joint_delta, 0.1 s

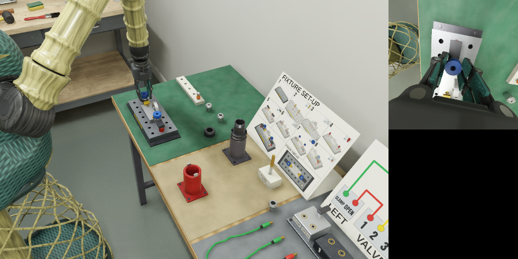R joints 135 2 21 116 143 27 167, 636 -61 949, -1 0 -100, 87 -49 -1, 33. Torso joints 708. Camera -216 -1115 1894, 57 50 -66, 66 -75 0

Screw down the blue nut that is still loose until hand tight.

R501497501500500502502491
